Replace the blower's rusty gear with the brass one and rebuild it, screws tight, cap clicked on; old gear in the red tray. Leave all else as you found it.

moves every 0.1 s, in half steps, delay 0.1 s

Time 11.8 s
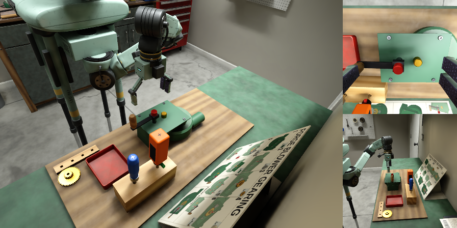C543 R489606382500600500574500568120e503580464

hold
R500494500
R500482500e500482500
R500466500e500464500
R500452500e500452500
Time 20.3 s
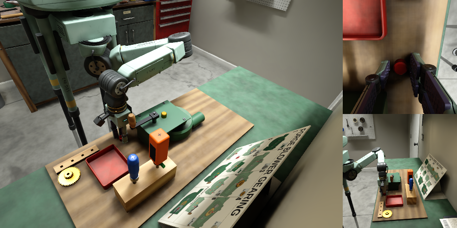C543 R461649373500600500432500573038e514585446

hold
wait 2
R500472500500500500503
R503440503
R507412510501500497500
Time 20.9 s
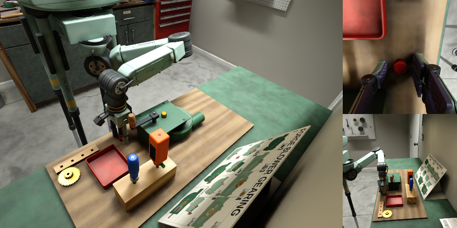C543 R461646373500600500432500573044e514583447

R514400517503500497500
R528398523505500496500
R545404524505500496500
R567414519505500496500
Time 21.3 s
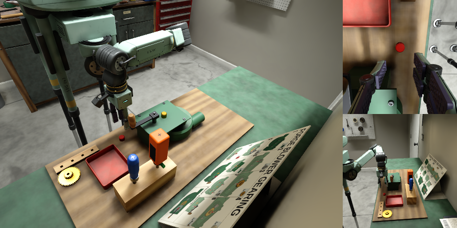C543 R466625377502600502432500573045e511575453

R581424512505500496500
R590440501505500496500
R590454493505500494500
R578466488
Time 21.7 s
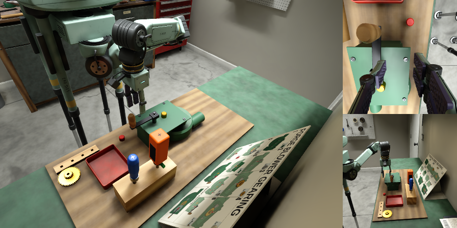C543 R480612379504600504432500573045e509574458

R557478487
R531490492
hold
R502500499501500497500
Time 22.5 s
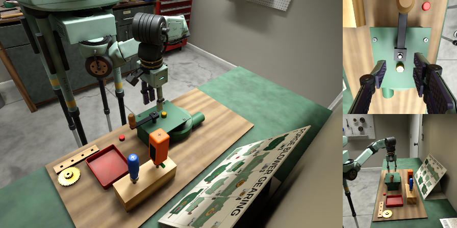C543 R492607376506600506432500574045e509573456

R499540498e498502513
R503552501e494494521
R503548503e497500518
R503536501
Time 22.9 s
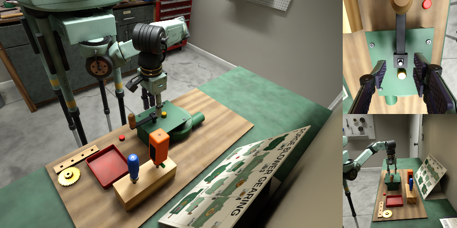C543 R492614376506600505437500578045e509575459

R500518500
hold
hold
R500500500500500500460
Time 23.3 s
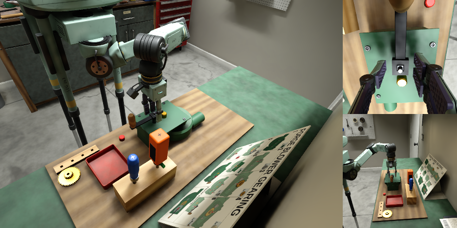C543 R492619377506600504437501578045e510576460

R500502500500500500460
R500502500500500500460
R500500500500500500461
hold
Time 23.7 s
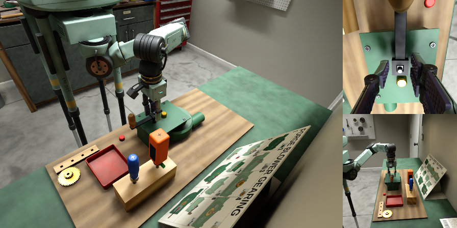C543 R492619377506600504437501578032e510576460

hold
hold
hold
hold
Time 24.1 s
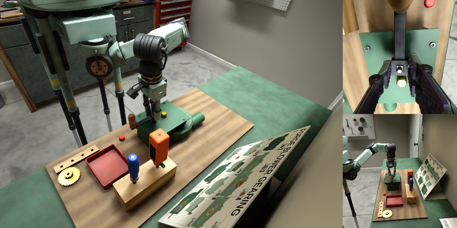C543 R492619377506600504437500578026e510576460

hold
R500490500
R500482500
R500468500
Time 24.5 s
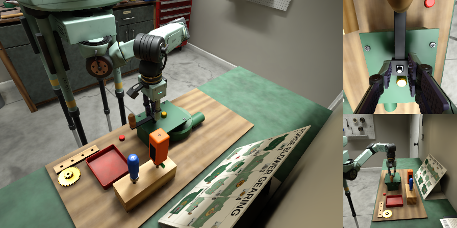C543 R492618377506600504437501578025e510575460

R502462499
R516462497
R532472494501500502500
R560486492
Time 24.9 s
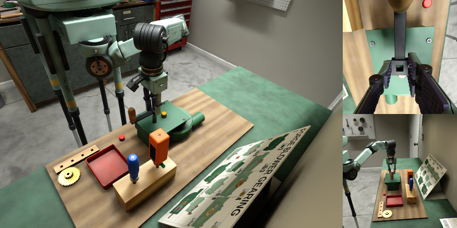C543 R495611376506600504437500578025e509573459

R586500492498498501500
R599516494498496501500
R604530499
R604542503498498501500
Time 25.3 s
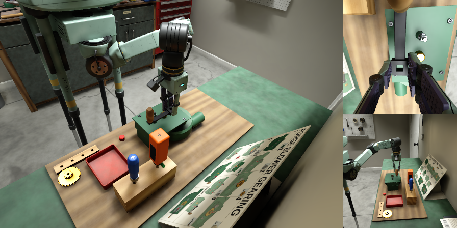C543 R512612375504600504436499577025e511578459

R603550508e500508515
R600558511497496499500e498504515
R595562517497496499500
R589570518
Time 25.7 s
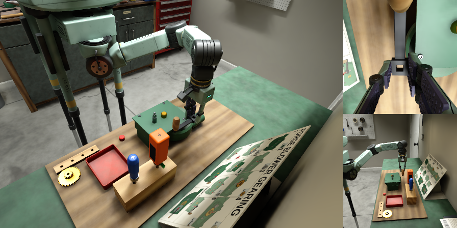C543 R533623377503600503434499575025e512581461

R586574521497498499500
R580576523497496499500
R572574522
R554566519500498500500
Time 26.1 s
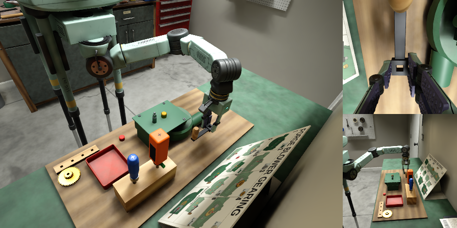C543 R551638381502600502433500574025e514591462

R536552514
R518538509
R506528505
R500516500
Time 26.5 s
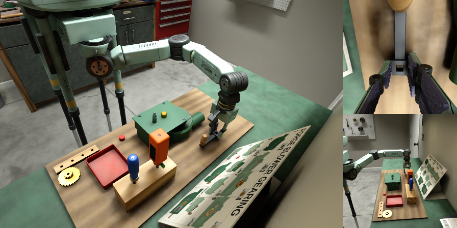C543 R557648384502600502432499574025e515595462

R500506500498500501520
hold
hold
hold
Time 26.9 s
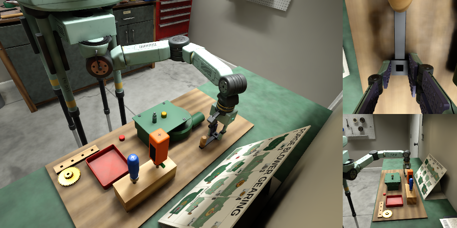C543 R557650384502600502432500574031e515596463

hold
hold
hold
hold
R496484495500500500540
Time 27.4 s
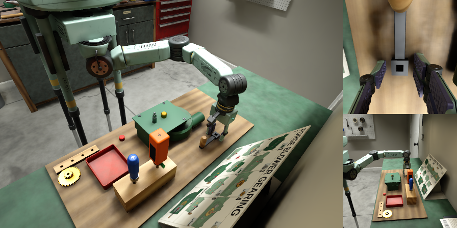C543 R557650384502600502432500574046e515596463

R488466487500500500540
R473454473500500500540
R458450459500500500540
R448446447500500500540
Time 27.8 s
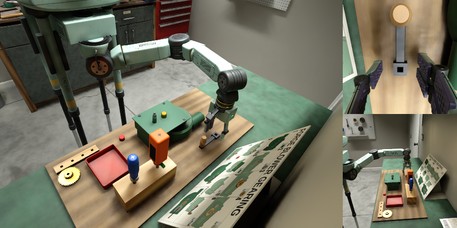C543 R553643380502600501432500574061e515593461

R442440441500502500540
R438438435501502502540
R438440435499500503538
R439440437
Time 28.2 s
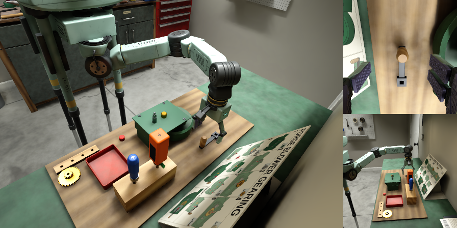C543 R541630367502600502433500574096e514586452

R439440439500502500500
R436438436
R436440434498502501500
R436440436
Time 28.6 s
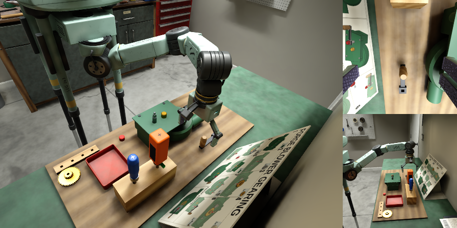C543 R526615352502600501433500575120e511577438

R439442439
R439440437
R438440435499502503500
R439444439
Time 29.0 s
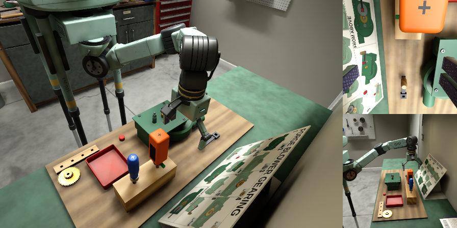C543 R513603338501600500434500575120e506570424

R445448444
R455458455
R469470468
R485486484
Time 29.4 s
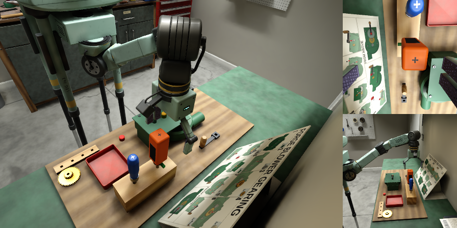C543 R503594329500600500434500575120e500566413

hold
hold
hold
R489520512500502500460
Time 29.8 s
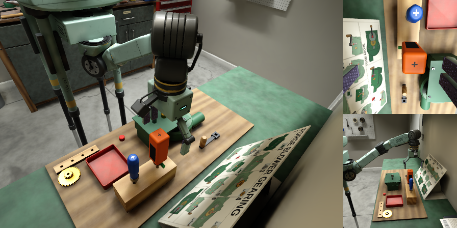C543 R503593328500600500434500575120e500565412

R479544525502502499460
R481562525502500499460
R488570516500500500460
R494576506501500502463
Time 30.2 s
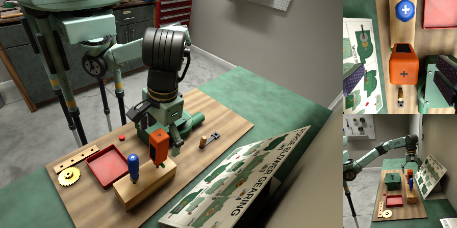C543 R499605332501600501435500576098e504570418

R499568503501500502500
R501556502
R501540502
R500520500
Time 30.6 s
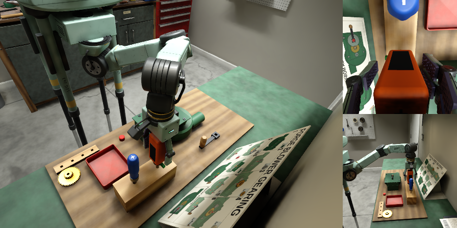C543 R499616333501600501435500576070e507574420

hold
hold
R498500501500500500460
R500500500500500500460
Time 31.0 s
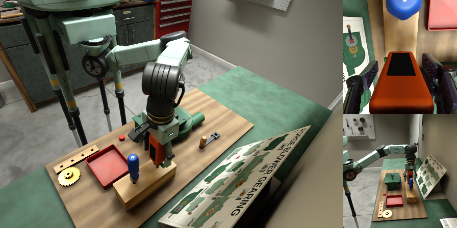C543 R499618333501600501435500576070e508575420

R500500500500500500460
R500500500500500500460
R500500500500500500460
R500500500500500500460
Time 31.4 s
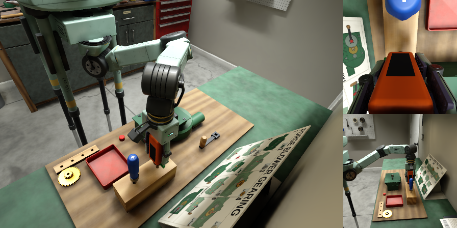C543 R499618333501600501435500576043e508575420

R500500500500500500490
R500500500500500500490
R500500500500500500490
hold
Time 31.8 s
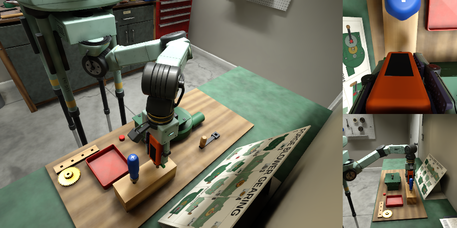C543 R499618333500600501435500576042e508575420

hold
hold
R500488500
R500474500
R499456498
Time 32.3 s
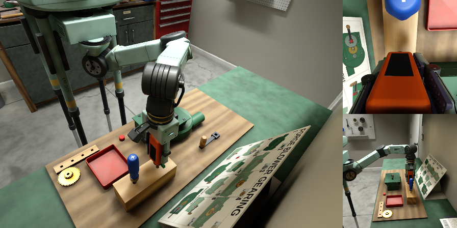C543 R499617333500600501435499576042e508575420

R499440498
R500426500
R498420501
R496424508
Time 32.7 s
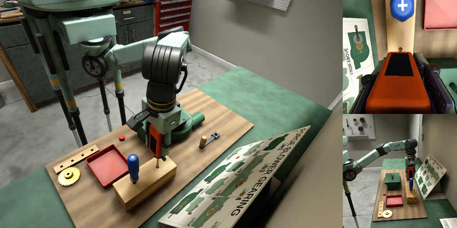C543 R499604333500600501435499576042e504568418

R491434519
R483448541
R477458562
R470472578500500500500
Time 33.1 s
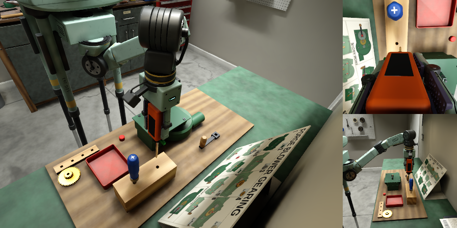C543 R497592337501600501435500576042e502564420

R465484590
R463492595
R461498598501500502500
R463504595
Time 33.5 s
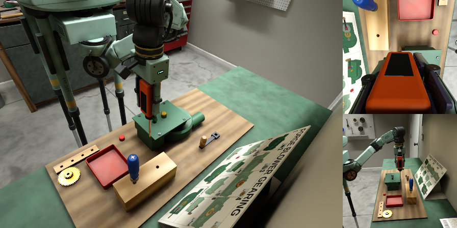C543 R489588357501600500435501576042e504562441

R463508595
R465510588
R468510579
R477512562
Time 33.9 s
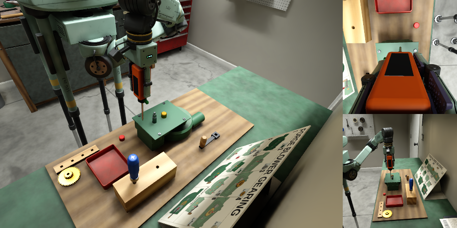C543 R482590374501600499435501576042e505564454

R484510543
R492506521
hold
R500500500
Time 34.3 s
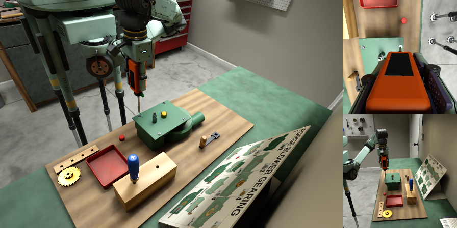C543 R478592384501600500435501576042e505566462

hold
hold
R500504500
R499512503499500498500
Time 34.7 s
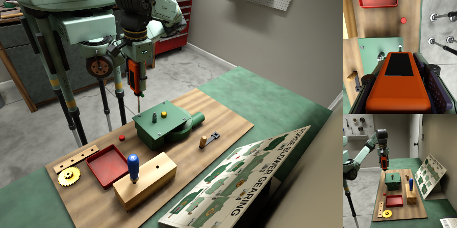C543 R478593384500600500435500576042e505567462

R499516503
R500516500
R500516500e500504508
R500516500
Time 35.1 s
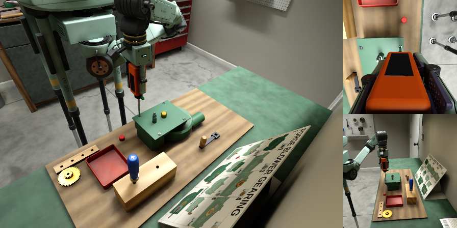C543 R478595384501600500435501576042e505568463

R500518500500500500500
hold
hold
hold
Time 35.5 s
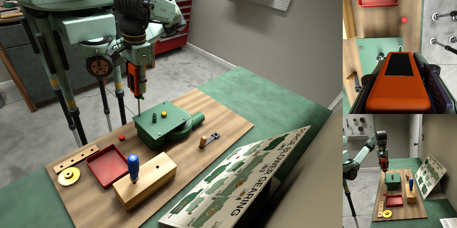C543 R478595384502600499435502576042e505567463

hold
hold
hold
hold
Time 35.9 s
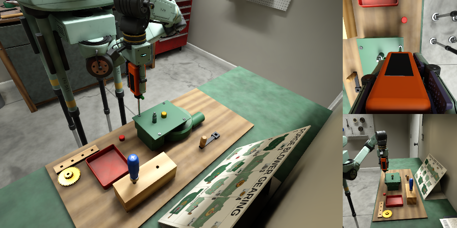C543 R478595384502600499435502576042e505567463

hold
R501520497
hold
R501520497
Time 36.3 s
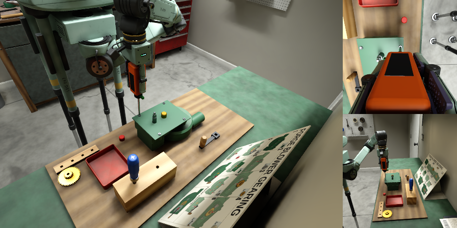C543 R478595384502600499435502576042e505567463

R502520499
hold
R502520499
hold
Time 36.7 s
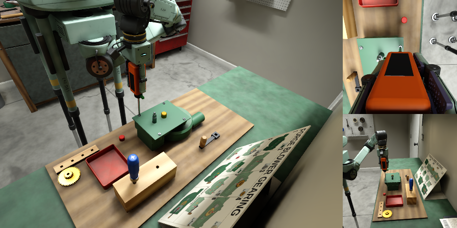C543 R478594384502600499435502576042e505567463

R501520497
hold
hold
R502520499
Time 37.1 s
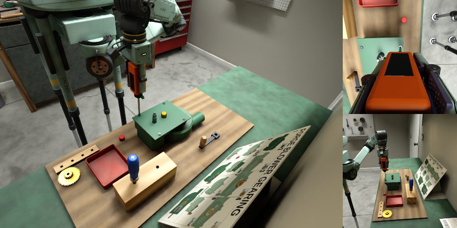C543 R478594384502600499435502576042e505567463

hold
hold
hold
R501520497
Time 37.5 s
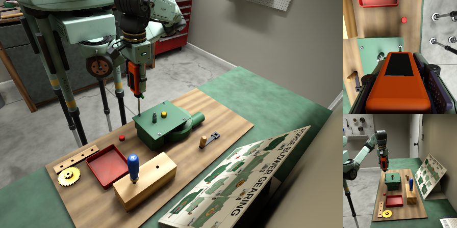C543 R478594384502600499435502576042e505567463

hold
hold
hold
hold
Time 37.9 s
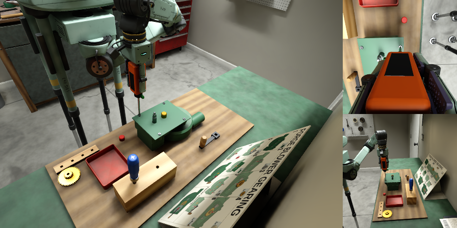C543 R478594384502600499435502576042e505567463

hold
hold
hold
hold
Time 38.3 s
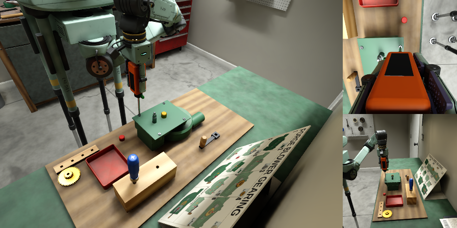C543 R478594384502600499435502576042e505567463

hold
hold
hold
hold
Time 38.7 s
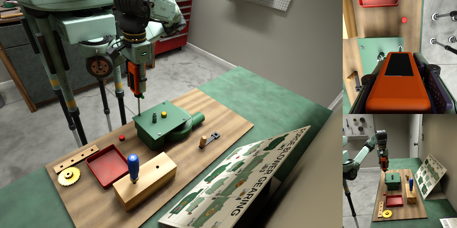C543 R478594384502600499435502576042e505567463

hold
hold
hold
hold
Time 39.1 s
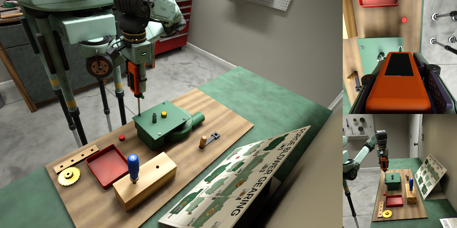C543 R478594384502600499435502576042e505567463

R500510500
R500498500
R503482501
R506466506
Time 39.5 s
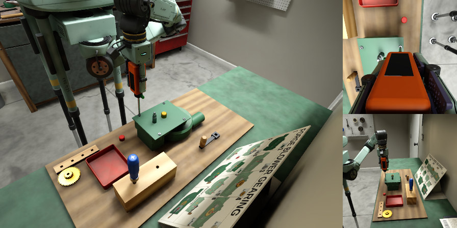C543 R478593384501600500435501576042e504566463

R526470523
R547484544
R566496559e490520568
R573498567e475508581
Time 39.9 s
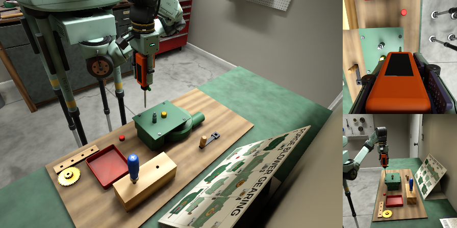C543 R487589392501600499435501576042e503569471

R569498567e464496580
R562500558e466498567
R543504539e478500543
R525510521e485500526
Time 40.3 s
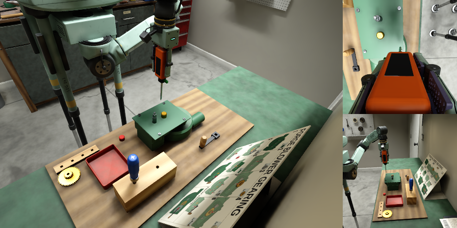C543 R499589403501600499435501576042e498569483

R509516508e492500515
R501522502e499508511
R500522500e502512508
R502522499e500510508
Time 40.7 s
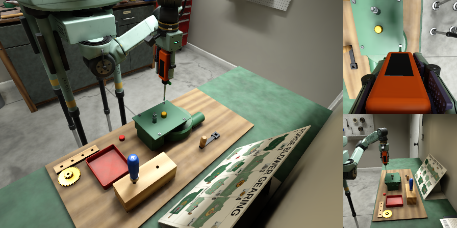C543 R501593405501600500435501576042e496570487

R500520500e497502509
R500518500e491496511
R500518500e492498509
hold
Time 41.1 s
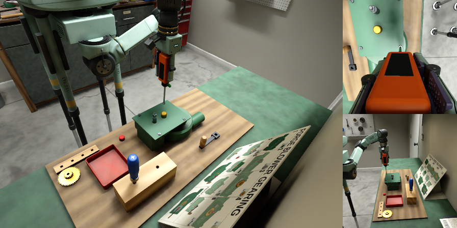C543 R501595405502600499435502576042e495570488

hold
hold
hold
hold
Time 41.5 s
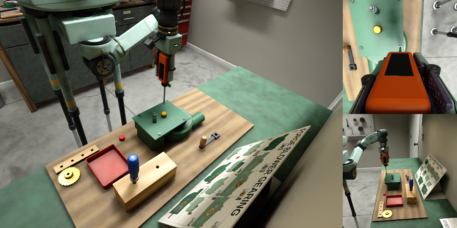C543 R501595405502600499435502576042e495569488

hold
R502518499
hold
hold
